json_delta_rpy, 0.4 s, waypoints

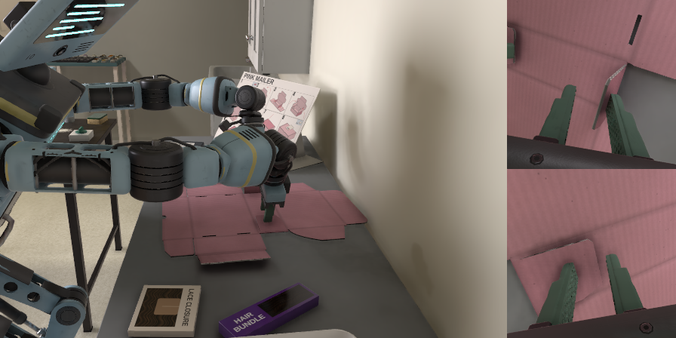R 673 -64 28, 0 37 -93, -1 93 37, 30. L 673 103 75, 1 -36 -93, -1 93 -36, 32. Base. Camera 437 -1087 538, 18 92 -35, 98 -18 2

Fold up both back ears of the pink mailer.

{"right": {"position": {"x": -0.6, "y": 1.2, "z": -8.4}, "rotation": {"roll": 0.3, "pitch": 0.4, "yaw": 0.1}}, "left": {"position": {"x": 2.2, "y": -46.2, "z": -25.2}}, "base": {"forward": -0.1, "left": 0.0, "turn_left": 0.0}}
